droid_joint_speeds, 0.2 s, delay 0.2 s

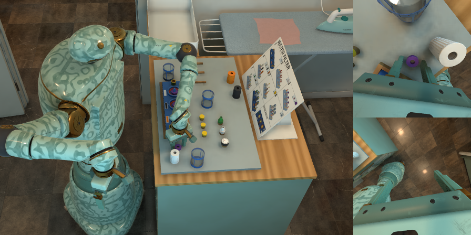R joints 27 129 -10 112 164 -109 46, 306 -456 1232, 1 0 -100, 0 -100 0, 110. L joints 95 12 -110 96 111 -83 65, 420 11 910, 0 0 -100, -70 -71 0, 45. Torso joints 354. Base. Camera 673 -1069 2427, -15 62 -77, 96 27 3

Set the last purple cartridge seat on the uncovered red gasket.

[0.00, 0.00, 0.00, 0.00, 0.00, 0.00, 0.00, 0.00, 0.00, 0.00, 0.00, 0.00, 0.00, 0.00, 0.00, 0.76, 0.000, 0.000, 0.000, 0.00]
